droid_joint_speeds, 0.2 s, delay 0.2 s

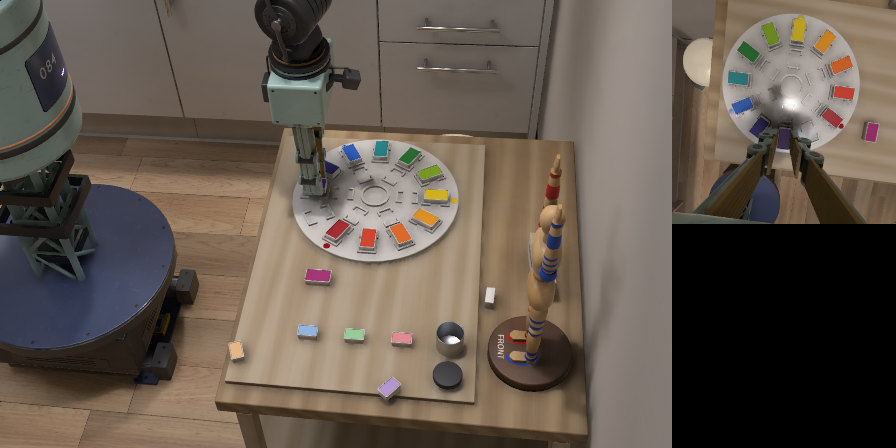R joints 17 49 120 0 10 -17, 653 -186 60, 0 0 -100, 0 -100 0, 23. Torso joints 155. Camera 903 -1215 1129, -14 65 -75, 99 14 -6

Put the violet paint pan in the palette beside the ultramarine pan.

[0.00, 0.01, 0.00, 0.00, 0.00, 0.00, 0.90, 0.000]
